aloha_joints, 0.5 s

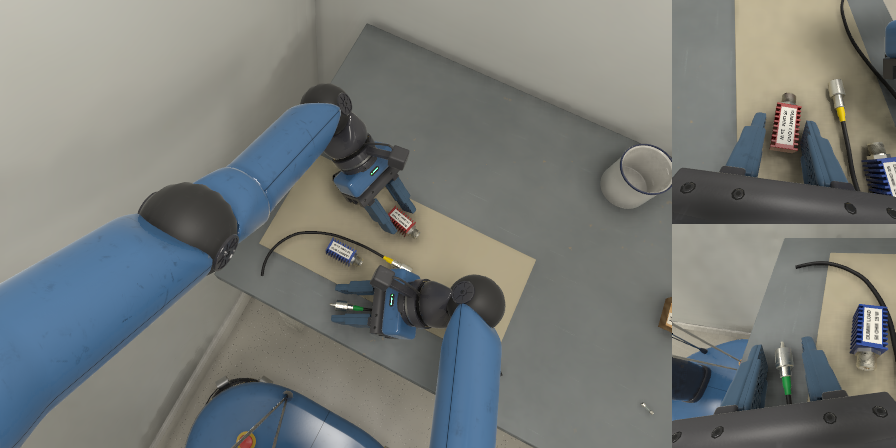R joints -16 9 71 50 -87 80, 403 57 18, -27 72 -64, 94 35 0, 38. L joints -1 40 25 45 -81 63, 574 50 21, -17 -69 -71, -97 24 0, 38. Torso joints 762. Base. Camera 268 3 871, 27 14 -95, 48 -88 0
[-0.023, 0.697, 0.429, 0.777, -1.406, 1.105, 0.41, -0.287, 0.157, 1.246, 0.870, -1.520, 1.395, 0.40, 0.762, 0.000, 0.000, 0.000]

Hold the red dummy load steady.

[-0.022, 0.699, 0.424, 0.776, -1.403, 1.102, 0.00, -0.290, 0.153, 1.248, 0.870, -1.515, 1.395, 0.00, 0.762, 0.000, 0.000, 0.000]
